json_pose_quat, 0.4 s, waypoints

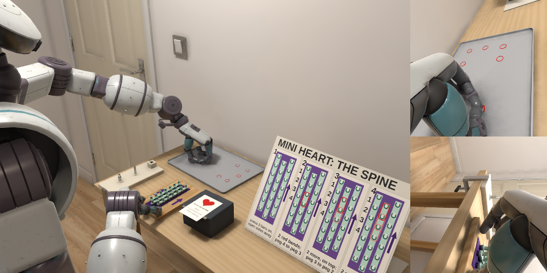R 463 191 29, 76 20 -62, -21 98 7, 44, tips 13 15 151, 21 103 153, 8 55 93. L 777 359 2, -5 -11 -99, -68 74 -5, 0, tips 24 -49 133, 29 -62 134, 9 -53 85. Camera 20 -893 832, 48 76 -44, 83 -55 -5
{"right": {"position": [0.463, 0.191, 0.029], "rotation": [0.431, -0.079, 0.896, 0.076], "gripper": 0.044, "thumb": [0.013, 0.015, 0.151], "index": [0.021, 0.103, 0.153], "middle": [0.008, 0.055, 0.093]}, "left": {"position": [0.777, 0.359, 0.002], "rotation": [0.044, 0.361, -0.930, 0.042], "gripper": 0.000, "thumb": [0.024, -0.049, 0.133], "index": [0.029, -0.062, 0.134], "middle": [0.009, -0.053, 0.085]}}

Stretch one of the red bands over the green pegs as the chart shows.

{"right": {"position": [0.464, 0.191, 0.013], "rotation": [0.419, -0.084, 0.902, 0.066], "gripper": 0.028, "thumb": [0.025, 0.019, 0.152], "index": [0.026, 0.097, 0.153], "middle": [0.009, 0.055, 0.093]}, "left": {"position": [0.778, 0.359, 0.009], "rotation": [0.045, 0.361, -0.930, 0.042], "gripper": 0.001, "thumb": [0.026, -0.058, 0.128], "index": [0.030, -0.055, 0.130], "middle": [0.009, -0.054, 0.080]}}
